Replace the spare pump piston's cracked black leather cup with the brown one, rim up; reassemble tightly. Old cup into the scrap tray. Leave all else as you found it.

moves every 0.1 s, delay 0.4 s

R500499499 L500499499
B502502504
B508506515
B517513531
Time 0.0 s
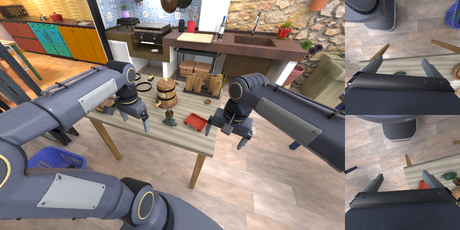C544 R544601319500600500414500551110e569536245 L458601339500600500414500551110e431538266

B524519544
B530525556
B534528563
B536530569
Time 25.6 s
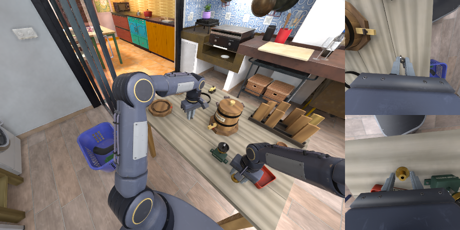C545 R573659305500600500433500574042e579542253 L522630377500600500411500454013e469547324

R500471499
R499461500500500500500
R498454502
R496454508
R491459518
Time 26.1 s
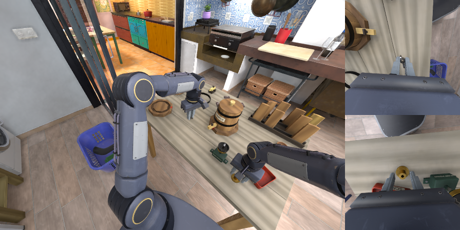C545 R573653305500600500433500574042e578539247 L522630377500600500411500454013e469547324

R487469528
R483480538
R481492541
R480498542
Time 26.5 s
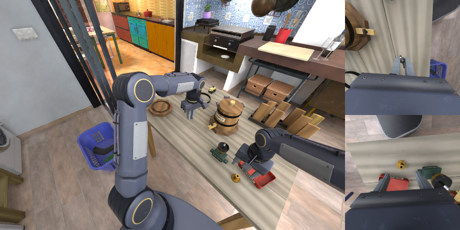C544 R573636307500600500433500574071e577537240 L522630377500600500411500454013e469547324

R483505535
R489513524
R494520512
R498524504
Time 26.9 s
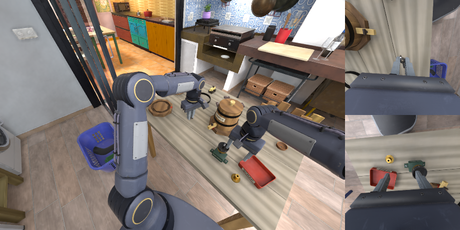C545 R565627324500600500433500574071e573540254 L522630377500600500411500454013e470547324

R500523500
R500517499
R500511499
hold
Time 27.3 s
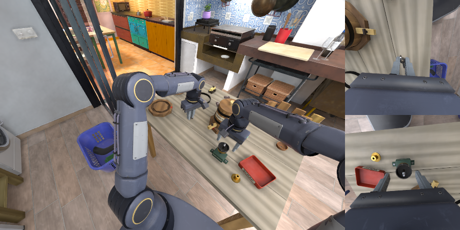C545 R560634334500600500433500574071e571544263 L522630377500600500411500454013e469547324

hold
R500499499500500500476
hold
hold
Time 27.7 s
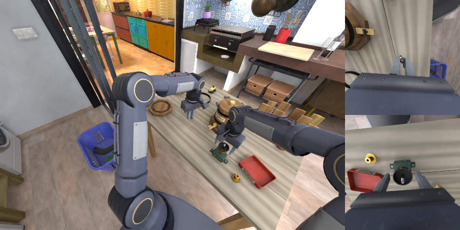C545 R560640334500600500433500574071e571545265 L522630377500600500411500454013e469547324

hold
hold
hold
hold
hold
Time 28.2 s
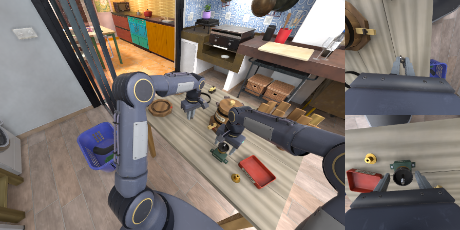C545 R561641334500600500433500574064e571545265 L522630377500600500411500454013e469547324

R500494499
R500487499
R500478499
R501472498
R506471496
